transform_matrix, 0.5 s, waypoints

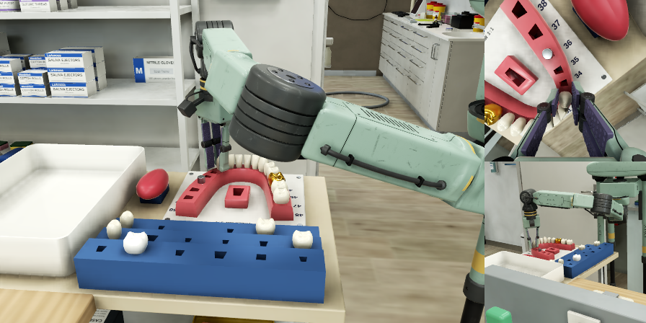R 600 -350 52, 0 0 -100, 51 -86 0, 21. Base. Camera 684 502 402, -14 -91 -38, -99 16 -1
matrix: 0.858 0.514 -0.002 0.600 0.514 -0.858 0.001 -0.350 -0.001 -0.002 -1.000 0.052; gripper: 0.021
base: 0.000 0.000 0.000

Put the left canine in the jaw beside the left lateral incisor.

matrix: 0.858 0.514 -0.003 0.600 0.514 -0.858 0.001 -0.350 -0.002 -0.002 -1.000 0.051; gripper: 0.036
